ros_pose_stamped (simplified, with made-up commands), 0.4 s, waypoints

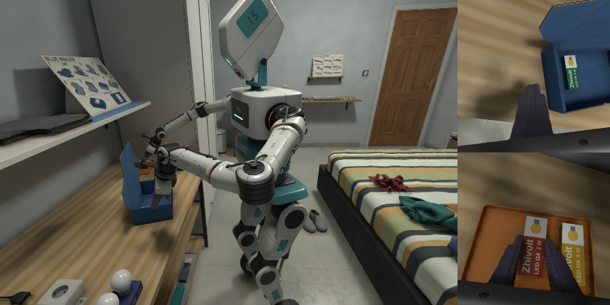R 627 -558 25, 60 -12 -79, -20 -98 0, 35. L 530 114 138, 32 -35 -88, -6 -94 34, 0. Base. Camera 461 860 616, -27 -89 -37, -95 31 -3
right_pose: {position: {x: 0.6265, y: -0.5583, z: 0.0250}, orientation: {x: 0.941, y: -0.094, z: 0.323, w: 0.033}}
right_gripper: {position: 0.0354}
left_pose: {position: {x: 0.5297, y: 0.1145, z: 0.1380}, orientation: {x: 0.970, y: -0.001, z: 0.165, w: 0.178}}
left_gripper: {position: 0.0000}
base: {forward: 0.0000, left: 0.0000, turn_left: 0.000}

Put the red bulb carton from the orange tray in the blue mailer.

right_pose: {position: {x: 0.6145, y: -0.5477, z: 0.0689}, orientation: {x: 0.941, y: -0.094, z: 0.322, w: 0.033}}
right_gripper: {position: 0.0323}
